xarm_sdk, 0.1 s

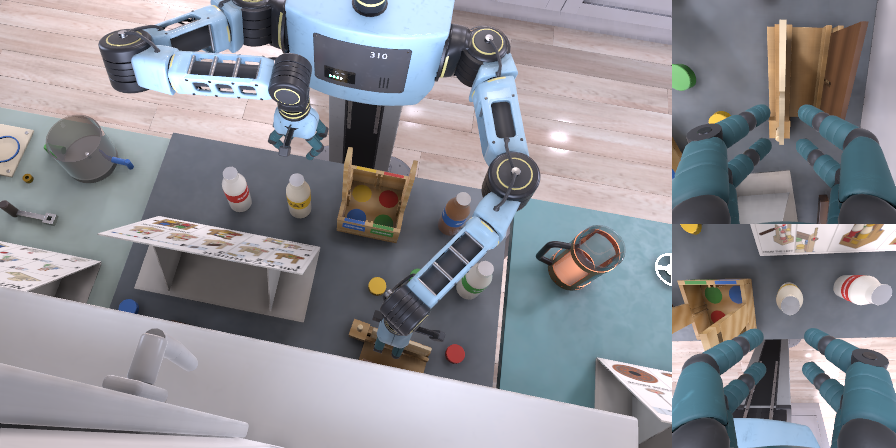R 287 -92 298, -1 2 -100, -1 -100 -2, 36, tips 19 -26 131, 19 26 131, -19 26 131, -19 -26 131. L 599 175 136, 0 0 -100, 99 -12 0, 24, tips 19 20 131, 19 -20 131, -19 -20 131, -19 20 131. Base. Camera 836 90 1286, -37 -7 -93, -21 98 1
right.set_servo_cartesian([287.4, -91.9, 298.4, -179.0, 0.8, -0.5])
right.set_gripper_position(272)
right.move_thumb(18.6, -26.0, 131.3)
right.move_index(18.6, 26.0, 131.3)
right.move_middle(-18.6, 26.0, 131.3)
right.move_ring(-18.6, -26.2, 131.3)
left.set_servo_cartesian([599.3, 174.7, 135.7, -179.9, -0.1, 82.8])
left.set_gripper_position(183)
left.move_thumb(18.6, 20.2, 131.1)
left.move_index(18.6, -20.0, 131.0)
left.move_middle(-18.6, -20.0, 131.0)
left.move_ring(-18.6, 19.8, 131.0)
base.move(0.0, 0.0, 0.0)

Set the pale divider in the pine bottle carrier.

right.set_servo_cartesian([288.7, -93.5, 298.2, -179.9, 0.0, -0.5])
right.move_index(18.6, 26.2, 131.3)
right.move_middle(-18.6, 26.2, 131.3)
left.set_servo_cartesian([599.3, 174.6, 135.6, -179.9, 0.0, 82.8])
left.set_gripper_position(185)
left.move_thumb(18.6, 19.7, 131.4)
left.move_index(18.6, -20.5, 131.5)
left.move_middle(-18.6, -20.5, 131.5)
left.move_ring(-18.6, 19.6, 131.5)
base.move(-0.1, -0.1, 0.0)
